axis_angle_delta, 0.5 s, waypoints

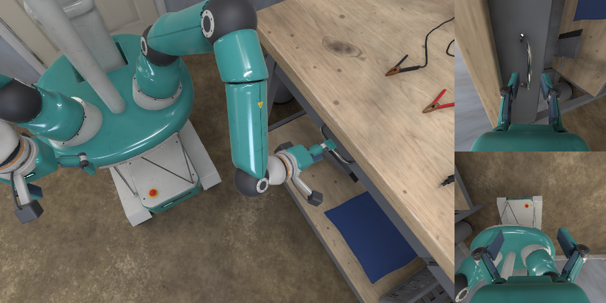R 345 -122 143, 0 0 -100, 0 -100 0, 96. L 522 429 64, 0 93 -38, 0 -38 -93, 41. Camera 631 105 626, -36 18 -92, 47 88 -1

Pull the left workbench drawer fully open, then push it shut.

right position: 0.0 0.0 0.0
left position: 0.0 4.5 -1.5; rotation: 0.12 0.14 -0.98 0.4; gripper: 0.1
